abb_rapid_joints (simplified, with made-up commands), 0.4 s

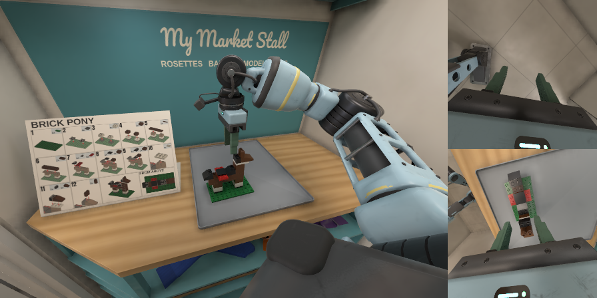R joints 145 64 -93 103 -75 107 160, 469 -367 1051, 0 -1 -100, 88 -47 0, 47. L joints 22 16 -69 27 -135 22 -154, -33 293 260, -32 0 -95, 1 100 0, 60. Torso joints 360. Base. Head -45 31. Camera 194 -64 1285, 61 -61 -52, -71 -71 0
T_ROB_R: MoveAbsJ [145.4,63.5,-92.6,103.0,-74.7,107.2,159.7], v10, fine, tool0;
T_ROB_R: g_MoveTo 47.4;
T_ROB_L: MoveAbsJ [22.1,16.1,-69.0,27.3,-134.8,21.8,-154.3], v10, fine, tool0;
T_ROB_L: g_MoveTo 60.3;
Set_torso [360.3];
Set_base [0.0,0.0,0.0];
Set_head [-44.9,31.0];

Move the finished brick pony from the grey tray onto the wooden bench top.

T_ROB_R: MoveAbsJ [139.8,66.3,-93.8,107.4,-78.7,101.1,159.4], v150, fine, tool0;
Set_base [0.0,-0.3,0.0];
